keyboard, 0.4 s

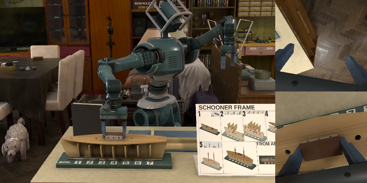R -109 540 1359, -1 99 -12, -100 0 5, 74. L 518 350 1942, 0 100 0, 64 0 77, 110. Base. Camera 667, 0 25 97, 100 2 0

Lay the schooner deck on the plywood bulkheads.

R> d1 f10 s1 x10
